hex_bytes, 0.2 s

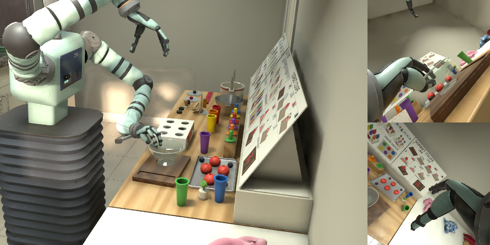R -92 235 1162, 0 100 0, 98 0 -19, 81, tips 13 -10 103, 18 89 104, 3 90 105. L -81 636 1385, 60 52 -60, -37 85 37, 0, tips 14 -34 103, 21 -46 104, 2 -47 105. Base. Camera 697, 1 36 93, 100 -3 0

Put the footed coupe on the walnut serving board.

800800800800800800000800800800800800800800800800800800800800800800FFF7F785B8108097CA80D7FB7C1813800800800
